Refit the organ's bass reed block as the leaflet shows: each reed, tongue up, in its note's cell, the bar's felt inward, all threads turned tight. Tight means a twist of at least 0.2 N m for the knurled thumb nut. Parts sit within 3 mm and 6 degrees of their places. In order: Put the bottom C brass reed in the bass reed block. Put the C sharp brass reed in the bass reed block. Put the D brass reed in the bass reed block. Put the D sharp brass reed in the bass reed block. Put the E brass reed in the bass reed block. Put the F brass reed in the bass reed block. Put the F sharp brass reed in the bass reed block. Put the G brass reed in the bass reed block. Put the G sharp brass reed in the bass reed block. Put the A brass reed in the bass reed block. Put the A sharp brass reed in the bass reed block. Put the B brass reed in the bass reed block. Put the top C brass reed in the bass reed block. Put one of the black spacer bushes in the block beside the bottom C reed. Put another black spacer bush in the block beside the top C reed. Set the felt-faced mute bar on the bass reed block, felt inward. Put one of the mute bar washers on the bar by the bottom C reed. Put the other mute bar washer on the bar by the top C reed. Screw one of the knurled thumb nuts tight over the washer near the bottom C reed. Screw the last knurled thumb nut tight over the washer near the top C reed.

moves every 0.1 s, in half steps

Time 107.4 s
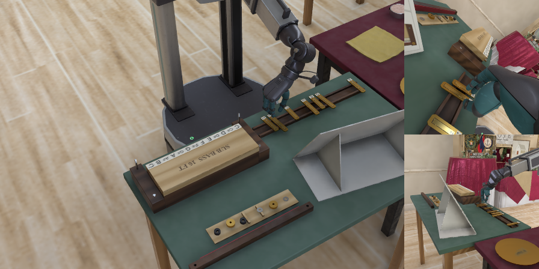C545 R545817589500600501414500449020t515530622i524565623m506565623r491532578l481532570e556759629

R539518423499494498500
R532518437499494498500
R522516455
R510518477
R505522492
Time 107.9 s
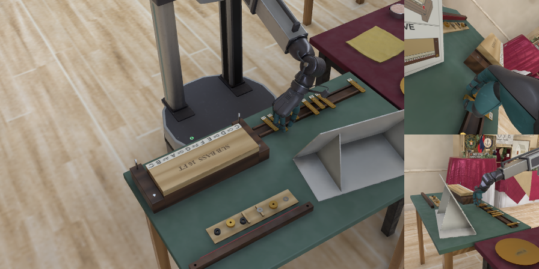C545 R552822577500600501416500446020t515530622i524565623m506565623r491532578l481532570e562764616

R505518502
R505508509
R499500515
R494498519
R489498521
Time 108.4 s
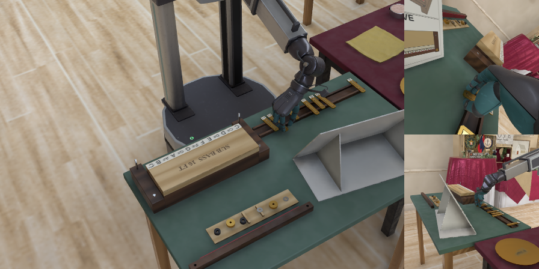C545 R552823581500600500416500446020t515530622i524565623m506565623r491532578l481532570e562765619

R486500520
R486500520
R486500520
R484500521
R484502521
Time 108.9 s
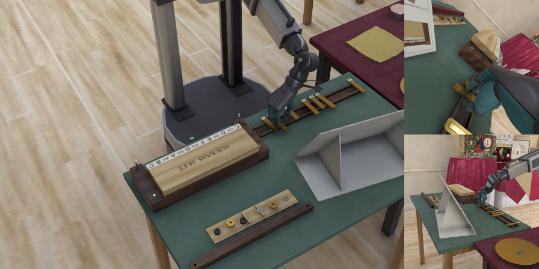C545 R548823587500600500416500446020t515530622i524565623m506565623r491532578l481532570e559765625

R487504518
R490508514
R495512508
R498514501
R499508498
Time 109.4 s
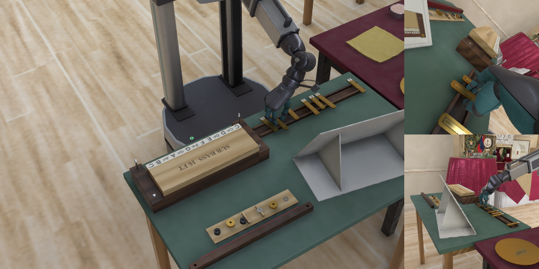C545 R546825589500600500416500446020t515530622i524565623m506565623r491532578l481532570e557767628

hold
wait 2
Rt500505500i500497500m500497500
Rt500506500i500495500m500495500
Rt500506500i500495499m500495500
Rt500503499i500499500m500499500
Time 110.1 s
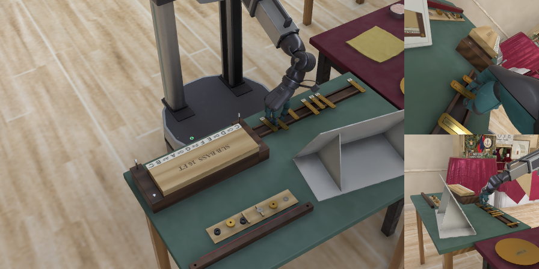C545 R546825589500600500416500446015t515532623i524562623m506563624r491532578l481532570e557767628

Rt501509496i499497499m500497498r501499497l501500499
Rt501515494i499494499m499494497r501499496l502499496
R499492498t501516493i499492498m499492496
R499476498t501515494r500499496l502499496
R499462498m500492497r500499496l502500496
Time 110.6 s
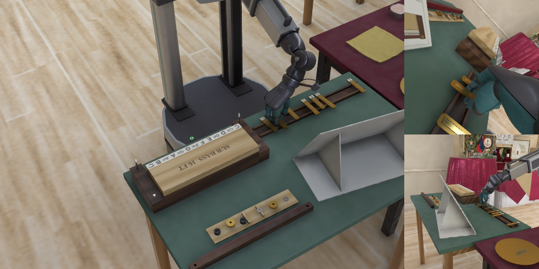C545 R546823589500600500416500446013t515534622i524562623m506563623r492531575l483531566e557765628

R497454499i498492498r500499496l501499496
R488450496r500499496l501499496
R476450494r500499496l500499496
R456450491t502514495r500499496
R435446486r500499496l500500498
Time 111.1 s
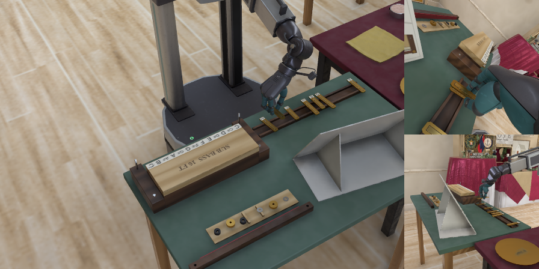C545 R542811589500600500416501446013t515534622i523563623m506563623r492529569l483530560e552753628

R423446482500502500500r500499496l501501498
R419452484
R419462484r500500497l500501499
R421474483499502503500
R423486482
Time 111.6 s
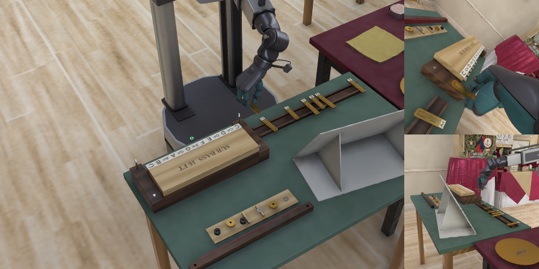C545 R521798585501600501415501447013t515534622i523562623m506562623r492528565l483531557e534743625

R425498483500502500500r500501497
R418508482500502500500
R407514480
R400518478499502503500
R397522477499504503500
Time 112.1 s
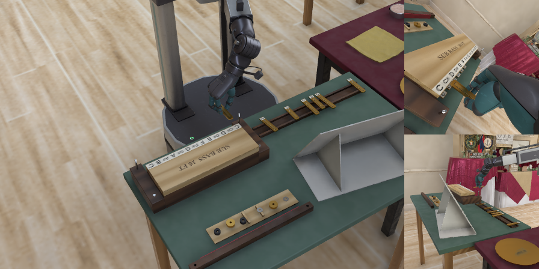C545 R495800579500600500414501449013t515534622i523562623m506562623r492529564l483531557e514745621

R397524477
R399526476500502500500
R405526474
R417524472498502501500
R436522473
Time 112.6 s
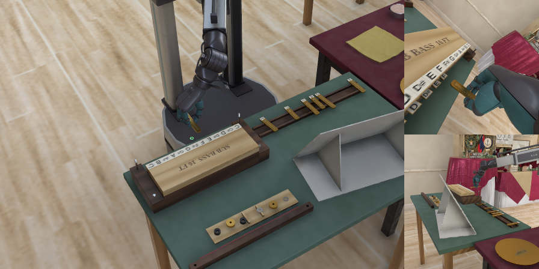C545 R468806572501600500413501450013t515534622i523563623m506562623r492529564l483531557e492751613

R458522475
R479520478
R494516479
R503512480
R508510482
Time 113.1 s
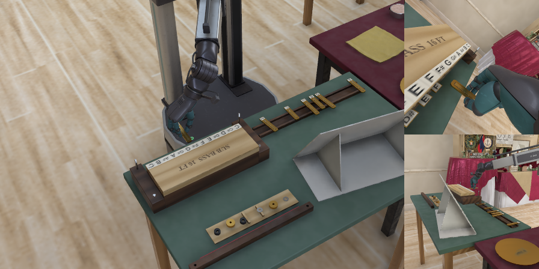C545 R463811567500600500413500451013t515534622i523563623m506562623r492529564l483531557e487755607

R508506488
R506504493
Rt500514495m499492497
hold
hold
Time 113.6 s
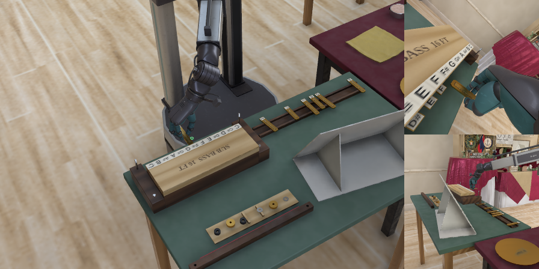C545 R464812565500600500413500451013t515534622i523562623m506562623r492529564l483531557e488756606

hold
hold
hold
R502500499
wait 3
R503498497
R504498494501502502500
R505498492500502504500
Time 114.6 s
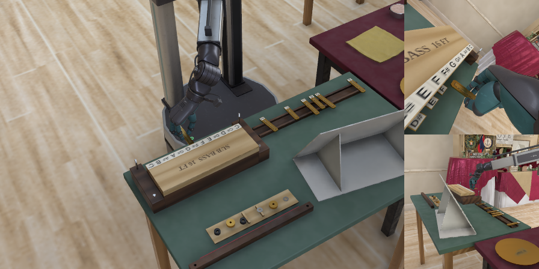C545 R464812564500600500413500451013t514534622i523562623m506562623r492529564l483531557e489756605

R507498489
R506498487499500503500
R507500489
R507500489
R507500489
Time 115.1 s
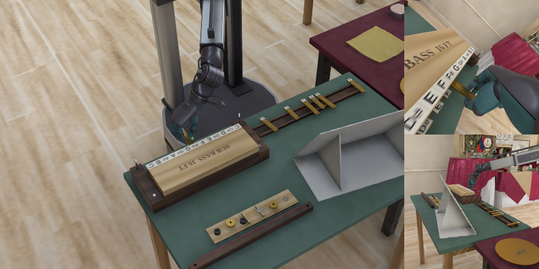C545 R465812562498600499413498451013t514534622i523562623m506562623r492529564l483531557e491757603

R507500489
R507500489
R507500489
R505500492
R505500492
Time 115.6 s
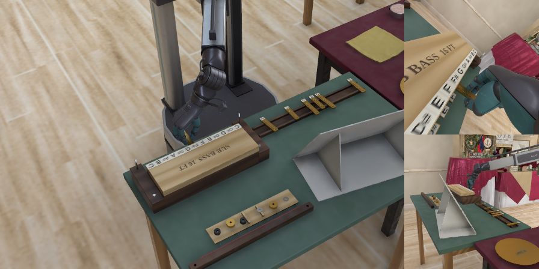C545 R467812559498600499413498451013t514534622i523562623m506562623r492529564l483531557e492757600

R507500489
R507500489
R507498489
R507498489
R505500490
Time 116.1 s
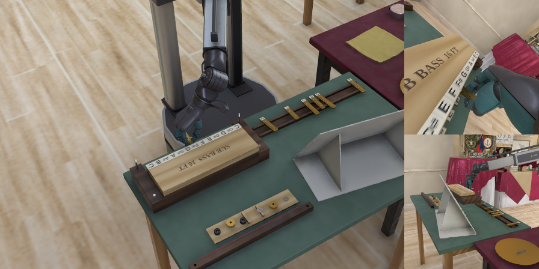C545 R469812556498600499413498451013t514534622i523562623m506562623r492529564l483531557e494757598

R505502492
R507500491
R505500492
hold
hold
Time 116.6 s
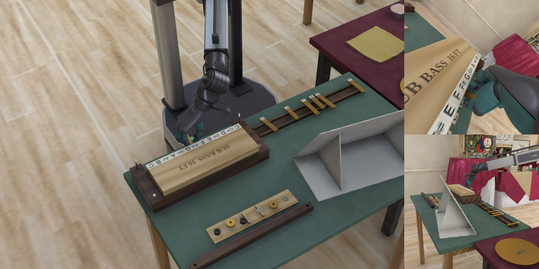C545 R470812554498600499413498451013t514534622i523562623m506562623r492529564l483531557e494757596

hold
Rt501507498i500496499m500496498r500500499
Rt499500500i500499500m500501500r500500501l501500500
Rt500499500i500501500r499500500l499500500
Rr500500499l499500500
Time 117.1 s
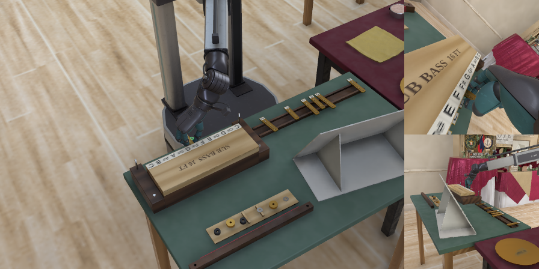C545 R470812554498600499413498451016t514532622i523564623m506564623r492529564l482531556e494757596

Rt500499500i500501500m500501500r500500499l500500501
Ri500501500l501500500
Rt500496500i500504500m500504500
Rt500495500
Rt500497500i500502500
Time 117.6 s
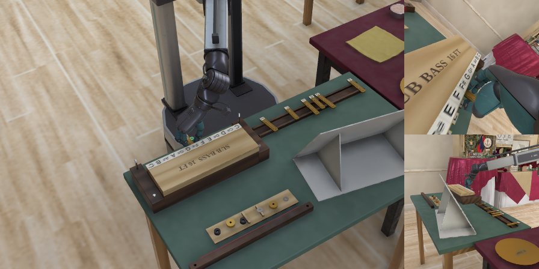C545 R470812554498600499413498451024t514528622i523568623m506568623r493529564l483531556e494757596

Ri500499500
R498500505
R491500516
R481500535t501499500i500501500r499501504l500499505
R472500551r499501506l500500509
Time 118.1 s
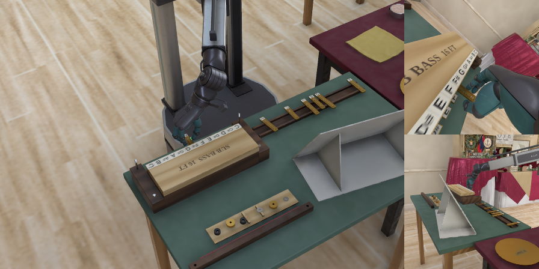C545 R467812558498600499413498451024t514528622i523566623m506568623r492529564l483531557e493757600

R466500551500504500500r499500505l500501510
R463500538499508498500m501500500r500500507l500501507
R467502519501514497500r500500506l500501504
R475502501501516497500
R487500488501514497500r499501503l500501502
